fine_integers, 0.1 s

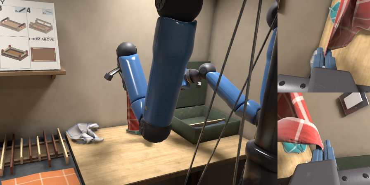R 533 -79 289, 82 38 -43, 52 -21 83, 6. L 522 146 294, 58 -29 -76, -81 -10 -58, 6. Base. Camera -424 577 549, 85 -45 -26, -45 -89 5
53289,-7934,28936,16725,16861,14101,616,52172,14550,29447,-19475,19492,-9697,627,0,0,0

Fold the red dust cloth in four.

53317,-7958,29004,15703,15774,14028,510,52182,14553,29513,-19404,19297,-9828,42,0,7,0
